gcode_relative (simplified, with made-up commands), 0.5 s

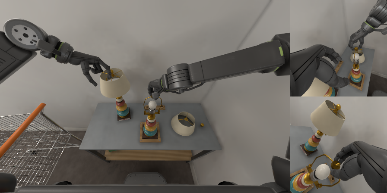R 453 -40 455, 3 2 -100, 87 49 4, 19, tips 12 22 104, 19 55 105, 5 54 105, -8 36 47, -18 35 43. L 430 166 575, -32 -36 -88, -75 67 -1, 47, tips 12 -9 105, 20 -69 105, 5 -69 105, -8 -34 55, -18 -32 50. Base. Head 0 48. Camera 133 1 807, 67 0 -74, 0 -100 0

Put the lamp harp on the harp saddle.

T1 G91 G1 X0.1 Y-0.2 Z0.6 A0.0 B0.0 C0.0 S34.9
T1 M100 (thumb) -0.1 -7.1 0.1
T1 M100 (index) 0.2 7.8 0.0
T1 M100 (middle) 0.0 8.2 0.1
T1 M100 (ring) 0.1 -0.3 3.7
T1 M100 (little) 0.2 -1.0 2.7
T2 G91 G1 X0.0 Y0.0 Z0.0 A0.0 B0.0 C0.0 S47.3
